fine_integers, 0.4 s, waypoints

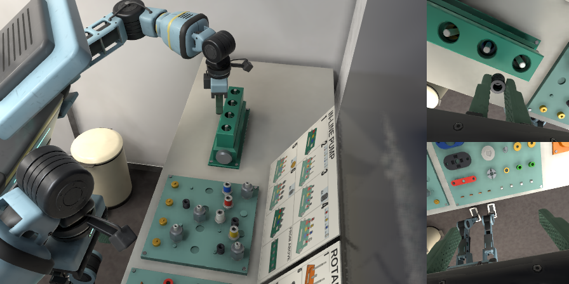R 423 -280 378, 0 0 -100, 0 -100 0, 110. L 516 417 160, 1 -1 -100, 17 -99 1, 19. Base. Camera 675 -589 982, -13 71 -69, 99 17 -1
42264,-28005,37791,31383,-32,21,11000,51618,41731,15962,31214,2655,133,1942,0,0,0

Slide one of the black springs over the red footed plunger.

42278,-28004,37792,31380,-33,17,11000,54161,55391,16559,31376,325,254,0,1,9,0
